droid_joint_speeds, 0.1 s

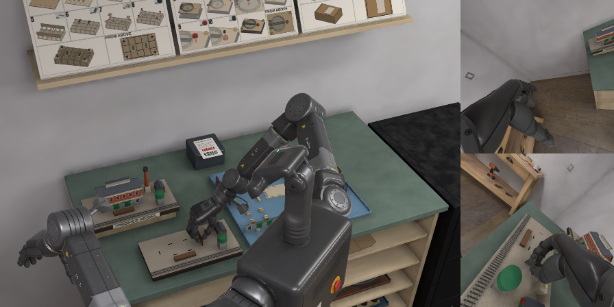R joints -59 133 25 117 -5 0 97, 413 -174 47, 7 11 -99, 54 83 13, 9, tips 15 35 124, 24 58 125, 7 59 125, -10 40 58, -21 38 55. L joints 7 118 25 102 112 -77 23, 382 396 431, 0 0 -100, -100 0 0, 96, tips 15 12 123, 21 -106 124, 4 -106 125, -13 -107 122, -28 -104 102. Torso joints 324. Base. Camera -453 952 1454, 45 -66 -60, -82 -57 1

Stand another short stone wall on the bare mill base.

[0.00, 0.00, 0.00, 0.00, 0.00, 0.00, 0.00, 0.88, -0.001, -0.011, 0.010, 0.000, 0.000, 0.000, 0.000, 0.000, 0.000, 0.001, -0.011, -0.003, 0.000, 0.000, 0.000, 0.00, 0.00, 0.00, 0.00, 0.00, 0.00, 0.00, 0.00, 0.000, 0.000, 0.000, 0.000, 0.000, 0.000, 0.000, 0.000, 0.000, 0.000, 0.000, 0.000, 0.000, 0.000, 0.000, 0.000, 0.000, 0.000, 0.00]
